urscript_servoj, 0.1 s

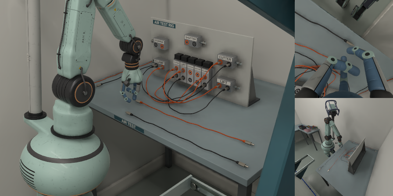R joints -6 0 140 2 31 -91, 273 38 80, 0 3 -100, -9 100 3, 26, tips 0 29 102, 15 8 146, -15 8 147. Torso joints 249. Base. Camera -644 -1115 778, 59 68 -43, 74 -67 -4
servoj([-0.1021, -0.0042, 2.4424, 0.0353, 0.5423, -1.5900])
rq_move(208)
set_thumb([0.000, 0.029, 0.102])
set_index([0.015, 0.008, 0.146])
set_middle([-0.015, 0.008, 0.147])
set_torso([0.249])
set_base([0.000, 0.000, 0.0000])

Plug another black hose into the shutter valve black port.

servoj([-0.0999, 0.0042, 2.4490, 0.0371, 0.5269, -1.5937])
